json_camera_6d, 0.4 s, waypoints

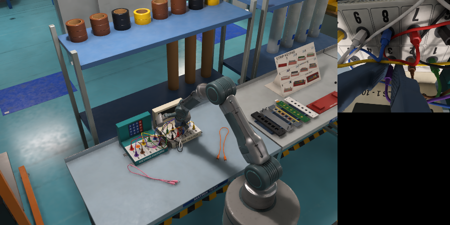R 56 83 1926, -10 43 90, -98 13 -18, 10. Base. Camera 1347, -3 -78 -63
{"arm": {"position": [0.056, 0.083, 1.926], "rotation": [0.197, 0.891, -0.409, -0.975, 0.135, -0.176], "gripper": 0.010}, "base": [0.000, 0.000, 0.000]}

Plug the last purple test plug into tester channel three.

{"arm": {"position": [0.056, 0.089, 1.931], "rotation": [0.196, 0.891, -0.409, -0.975, 0.134, -0.175], "gripper": 0.000}, "base": [0.000, 0.000, 0.000]}
